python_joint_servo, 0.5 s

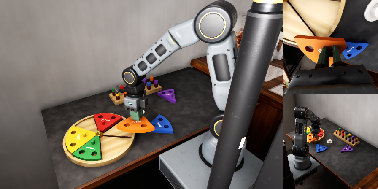R joints -32 10 124 4 47 -6, 352 192 97, -6 3 -100, 57 -82 -6, 15. Torso joints 480. Base. Camera -251 493 621, 74 -41 -53, -50 -87 -3
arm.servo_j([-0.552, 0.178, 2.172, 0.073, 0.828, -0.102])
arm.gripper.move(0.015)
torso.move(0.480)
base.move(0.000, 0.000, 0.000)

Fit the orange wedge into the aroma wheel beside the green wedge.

arm.servo_j([-0.778, 0.389, 1.889, 0.065, 0.931, -0.615])
arm.gripper.move(0.000)
